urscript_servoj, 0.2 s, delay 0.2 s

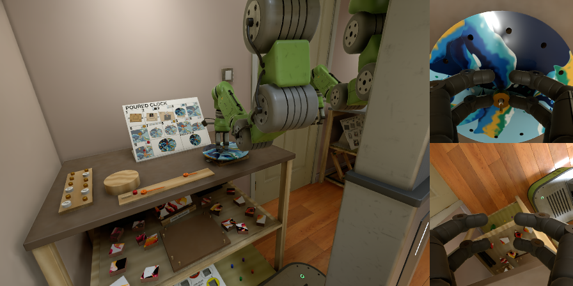R joints 37 -37 95 52 125 142 -62, 369 -415 925, 0 0 -100, -86 51 0, 30, tips 18 -23 131, 18 23 131, -18 23 131, -18 -23 131. L joints -16 -12 55 72 59 -151 -132, 471 101 880, 3 6 -100, 88 -48 0, 16, tips 18 16 131, 18 -16 131, -18 -17 131, -18 17 131. Torso joints 714. Base. Camera -230 537 1211, 81 -47 -34, -51 -86 -5
servoj([0.6507, -0.6425, 1.6508, 0.9134, 2.1776, 2.4787, -1.0855]) # right
rq_move(195) # right
set_thumb([0.018, -0.023, 0.131]) # right
set_index([0.018, 0.023, 0.131]) # right
set_middle([-0.018, 0.023, 0.131]) # right
set_ring([-0.018, -0.023, 0.131]) # right
servoj([-0.2841, -0.2097, 0.9602, 1.2521, 1.0230, -2.6386, -2.2960]) # left
rq_move(223) # left
set_thumb([0.018, 0.016, 0.131]) # left
set_index([0.018, -0.016, 0.131]) # left
set_middle([-0.018, -0.017, 0.131]) # left
set_ring([-0.018, 0.017, 0.131]) # left
set_torso([0.714])
set_base([0.000, 0.000, 0.0000])

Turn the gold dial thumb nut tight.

set_index([0.018, 0.023, 0.130]) # right
set_middle([-0.018, 0.023, 0.130]) # right
set_ring([-0.018, -0.022, 0.131]) # right
servoj([-0.2869, -0.1686, 0.8676, 1.3300, 1.0247, -2.6380, -2.6265]) # left
rq_move(201) # left
set_thumb([0.018, 0.022, 0.131]) # left
set_index([0.018, -0.023, 0.131]) # left
set_middle([-0.018, -0.015, 0.127]) # left
set_ring([-0.018, 0.015, 0.127]) # left
set_base([0.000, 0.000, 0.0003])
